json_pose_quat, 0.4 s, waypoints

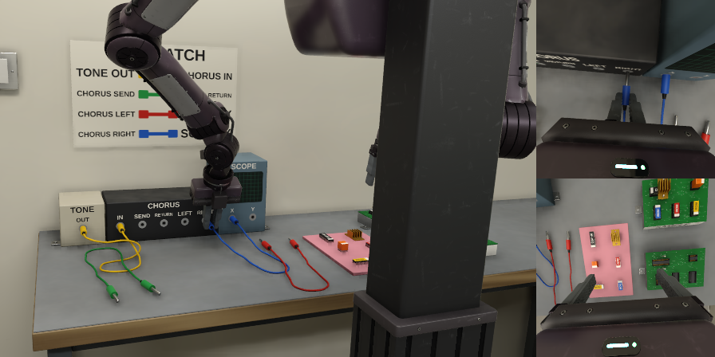R 371 -259 181, 24 0 -97, 0 -100 0, 110. L 545 128 50, 39 0 -92, 0 -100 0, 12. Base. Camera -706 473 440, 91 -36 -21, -36 -93 4
{"right": {"position": [0.371, -0.259, 0.181], "rotation": [0.002, -0.992, -0.001, -0.123], "gripper": 0.110}, "left": {"position": [0.545, 0.128, 0.050], "rotation": [0.001, 0.981, 0.002, 0.197], "gripper": 0.012}, "base": [0.000, 0.000, 0.000]}

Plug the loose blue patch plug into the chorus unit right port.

{"right": {"position": [0.371, -0.259, 0.182]}, "left": {"position": [0.565, 0.128, 0.051], "gripper": 0.000}}
